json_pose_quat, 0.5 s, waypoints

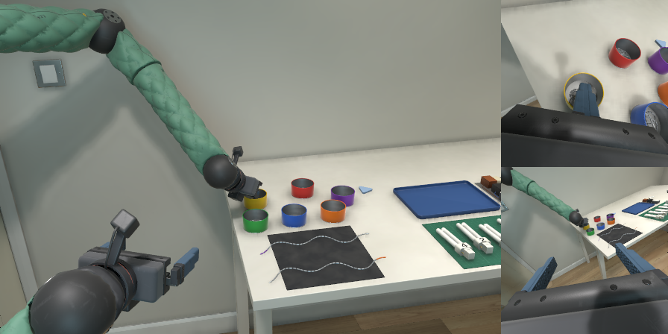R 605 -75 1059, 30 91 -27, 95 -32 -3, 110. L 805 549 819, 46 60 -65, 80 -60 0, 0. Camera 712 -689 1467, 6 91 -41, 100 -8 -3
{"right": {"position": [0.605, -0.075, 1.059], "rotation": [0.361, -0.653, -0.458, -0.484], "gripper": 0.110}, "left": {"position": [0.805, 0.549, 0.819], "rotation": [0.185, -0.813, -0.404, -0.376], "gripper": 0.000}}

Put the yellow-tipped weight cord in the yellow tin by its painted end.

{"right": {"position": [0.604, -0.075, 1.060], "rotation": [0.361, -0.652, -0.458, -0.485]}, "left": {"position": [0.805, 0.549, 0.820], "rotation": [0.185, -0.813, -0.403, -0.376], "gripper": 0.020}}
